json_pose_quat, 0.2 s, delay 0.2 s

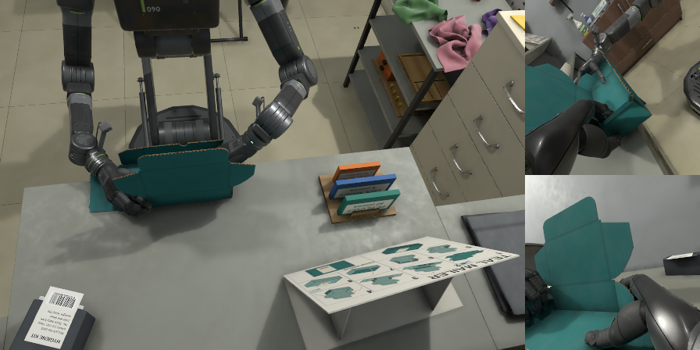R 537 -97 824, 29 84 -45, 88 -6 47, 85, tips 32 -1 124, 20 102 125, 4 97 125, -12 93 122, -28 98 106. L 495 124 834, 14 -1 -99, -2 100 -1, 19, tips 20 -44 122, 26 -78 126, 3 -77 125, -15 -77 124, -28 -93 108. Base. Camera 1074 31 1800, -49 16 -86, 16 98 9
{"right": {"position": [0.537, -0.097, 0.824], "rotation": [0.176, -0.534, -0.663, -0.495], "gripper": 0.085, "thumb": [0.032, -0.001, 0.124], "index": [0.020, 0.102, 0.125], "middle": [0.004, 0.097, 0.125], "ring": [-0.012, 0.093, 0.122], "little": [-0.028, 0.098, 0.106]}, "left": {"position": [0.495, 0.124, 0.834], "rotation": [0.070, -0.012, 0.997, -0.004], "gripper": 0.019, "thumb": [0.020, -0.044, 0.122], "index": [0.026, -0.078, 0.126], "middle": [0.003, -0.077, 0.125], "ring": [-0.015, -0.077, 0.124], "little": [-0.028, -0.093, 0.108]}, "base": [0.000, 0.000, 0.000]}

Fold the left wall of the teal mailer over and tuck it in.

{"right": {"position": [0.538, -0.094, 0.810], "rotation": [0.157, -0.530, -0.672, -0.492], "gripper": 0.095, "thumb": [-0.003, -0.011, 0.120], "index": [0.020, 0.101, 0.126]}, "left": {"position": [0.495, 0.121, 0.833], "rotation": [0.069, -0.012, 0.998, -0.006], "gripper": 0.000, "thumb": [0.019, -0.071, 0.109], "index": [0.024, -0.064, 0.124], "middle": [0.004, -0.062, 0.120], "ring": [-0.015, -0.072, 0.125], "little": [-0.028, -0.095, 0.107]}, "base": [0.000, 0.000, -0.001]}
